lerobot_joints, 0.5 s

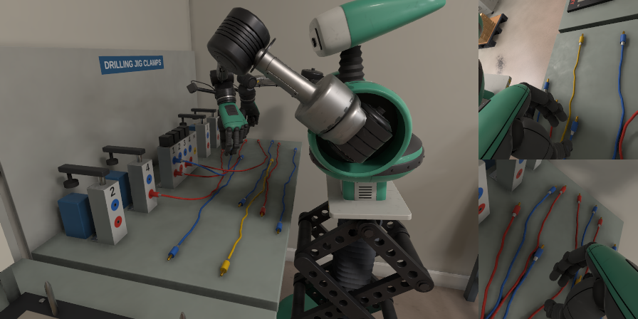R joints 119 73 -103 124 -96 108 -40, 409 -306 1006, 6 26 -96, -1 -96 -26, 25, tips 15 27 124, 24 67 125, 6 66 125, -10 40 66, -22 39 60. L joints 135 9 -116 94 -44 98 21, 385 14 1036, 13 -11 -99, 65 -74 17, 24, tips 15 -27 124, 24 -67 125, 7 -67 125, -10 -41 66, -21 -39 60. Torso joints 245. Base. Camera 138 804 1310, 24 -91 -35, -97 -25 0
{"right_j1.pos": 119.0, "right_j2.pos": 72.6, "right_j3.pos": -103.2, "right_j4.pos": 123.9, "right_j5.pos": -96.5, "right_j6.pos": 108.0, "right_j7.pos": -39.9, "right_grip.pos": 26, "right_thumb_x.pos": 14.7, "right_thumb_y.pos": 26.6, "right_thumb_z.pos": 123.9, "right_index_x.pos": 23.8, "right_index_y.pos": 66.7, "right_index_z.pos": 125.2, "right_middle_x.pos": 6.2, "right_middle_y.pos": 66.4, "right_middle_z.pos": 125.0, "right_ring_x.pos": -10.0, "right_ring_y.pos": 40.1, "right_ring_z.pos": 66.0, "right_little_x.pos": -21.6, "right_little_y.pos": 38.8, "right_little_z.pos": 59.6, "left_j1.pos": 134.7, "left_j2.pos": 8.7, "left_j3.pos": -116.4, "left_j4.pos": 94.0, "left_j5.pos": -43.9, "left_j6.pos": 97.8, "left_j7.pos": 21.0, "left_grip.pos": 25, "left_thumb_x.pos": 15.1, "left_thumb_y.pos": -27.3, "left_thumb_z.pos": 124.4, "left_index_x.pos": 23.6, "left_index_y.pos": -66.6, "left_index_z.pos": 125.5, "left_middle_x.pos": 6.5, "left_middle_y.pos": -66.7, "left_middle_z.pos": 125.3, "left_ring_x.pos": -9.6, "left_ring_y.pos": -40.5, "left_ring_z.pos": 66.4, "left_little_x.pos": -21.0, "left_little_y.pos": -39.0, "left_little_z.pos": 59.7, "t1.pos": 244.9, "forward.pos": 0.0, "left.pos": 0.0, "turn_left.pos": 0.0}

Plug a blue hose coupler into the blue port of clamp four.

{"right_j1.pos": 119.0, "right_j2.pos": 72.5, "right_j3.pos": -103.2, "right_j4.pos": 123.9, "right_j5.pos": -96.5, "right_j6.pos": 108.0, "right_j7.pos": -39.9, "right_grip.pos": 26, "right_thumb_x.pos": 14.7, "right_thumb_y.pos": 26.1, "right_thumb_z.pos": 123.9, "right_index_x.pos": 23.9, "right_index_y.pos": 67.1, "right_index_z.pos": 125.2, "right_middle_x.pos": 6.2, "right_middle_y.pos": 66.3, "right_middle_z.pos": 125.0, "right_ring_x.pos": -10.1, "right_ring_y.pos": 40.0, "right_ring_z.pos": 66.0, "right_little_x.pos": -21.3, "right_little_y.pos": 38.9, "right_little_z.pos": 59.6, "left_j1.pos": 129.2, "left_j2.pos": 5.8, "left_j3.pos": -119.9, "left_j4.pos": 91.6, "left_j5.pos": -35.7, "left_j6.pos": 92.9, "left_j7.pos": 39.5, "left_grip.pos": 26, "left_thumb_x.pos": 15.2, "left_thumb_y.pos": -27.1, "left_thumb_z.pos": 124.5, "left_index_x.pos": 23.7, "left_index_y.pos": -66.4, "left_index_z.pos": 125.6, "left_middle_x.pos": 6.6, "left_middle_y.pos": -66.3, "left_middle_z.pos": 125.3, "left_ring_x.pos": -9.7, "left_ring_y.pos": -40.6, "left_ring_z.pos": 66.6, "left_little_x.pos": -21.6, "left_little_y.pos": -39.0, "left_little_z.pos": 59.9, "t1.pos": 244.9, "forward.pos": 0.0, "left.pos": 0.0, "turn_left.pos": 0.0}
